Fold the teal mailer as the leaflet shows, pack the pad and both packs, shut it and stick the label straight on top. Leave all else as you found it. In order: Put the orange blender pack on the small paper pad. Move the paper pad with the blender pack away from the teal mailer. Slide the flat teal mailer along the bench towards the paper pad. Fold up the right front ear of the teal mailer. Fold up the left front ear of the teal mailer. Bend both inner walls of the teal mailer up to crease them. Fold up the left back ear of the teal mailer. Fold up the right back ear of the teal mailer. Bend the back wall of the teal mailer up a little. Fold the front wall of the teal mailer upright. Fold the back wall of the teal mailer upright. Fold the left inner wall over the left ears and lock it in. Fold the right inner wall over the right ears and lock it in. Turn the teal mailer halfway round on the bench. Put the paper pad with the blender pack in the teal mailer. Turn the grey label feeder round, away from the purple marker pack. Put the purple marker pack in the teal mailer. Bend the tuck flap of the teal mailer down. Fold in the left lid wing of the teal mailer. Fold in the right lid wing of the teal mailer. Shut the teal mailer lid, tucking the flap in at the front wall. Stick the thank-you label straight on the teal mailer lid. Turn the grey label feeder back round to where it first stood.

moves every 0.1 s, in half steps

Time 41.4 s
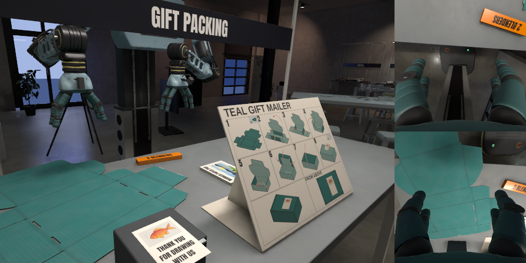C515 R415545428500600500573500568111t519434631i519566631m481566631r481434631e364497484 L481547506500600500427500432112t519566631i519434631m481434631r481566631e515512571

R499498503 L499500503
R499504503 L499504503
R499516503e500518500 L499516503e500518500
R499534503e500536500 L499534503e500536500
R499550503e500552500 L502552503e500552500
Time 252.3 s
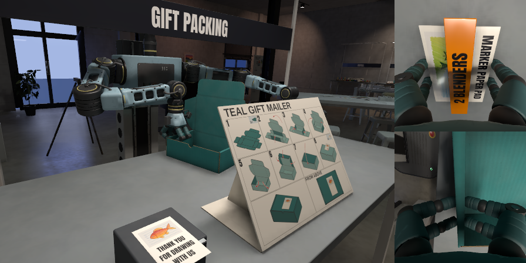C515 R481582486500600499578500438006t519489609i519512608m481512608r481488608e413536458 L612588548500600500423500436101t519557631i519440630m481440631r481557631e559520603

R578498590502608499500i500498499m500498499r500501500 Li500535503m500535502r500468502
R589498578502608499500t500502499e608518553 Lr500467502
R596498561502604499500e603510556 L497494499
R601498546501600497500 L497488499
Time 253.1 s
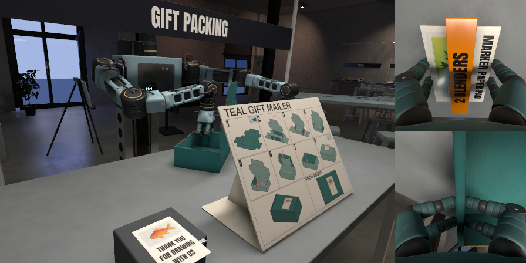C515 R514583507499600500467500406006t519489609i519512608m481512608r481489608e445540477 L612583548500600500423500436099t519557631i519442632m481442632r481557632e559519604

R566498487499562496500 L497434499
R557498484498554497500i500498499 L497442499
R545498481498546497500m500498498r500501499 L497460499
R540498480499540498500t500502499m500497498
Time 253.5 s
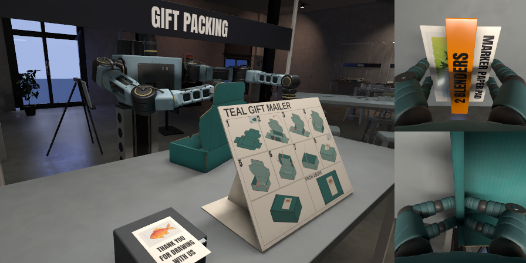C515 R523583505499600500440500420006t519489609i519512608m481512608r481489608e452537484 L612574548500600500423500436099t519557631i519442632m481442632r481557632e560515604

R533498480499534498500r500502499
R527498482499530498500i500498499r500502499
R517498489499520498500
R507498493r500501499
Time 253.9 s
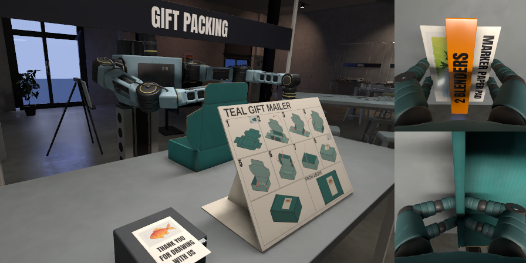C515 R530582502499600500424500434006t519489609i519512608m481512608r481489608e455535487 L612573548500600500423500436099t519557631i519442632m481442632r481557632e560515604

Rm500498499
Rt500501499i500499499
Rm500499499
hold
Ri500498499m500498499
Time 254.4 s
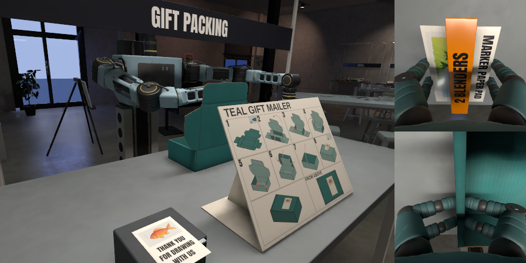C515 R530582502500600500424500435006t519489608i519512608m481512608r481489608e455535488 L612573548500600500423500436099t519557631i519442632m481442632r481557632e560515604

Rt500502499i500497499r500502499
R494498499
hold
Lt500478503i500533502m500533502
Ri500498499
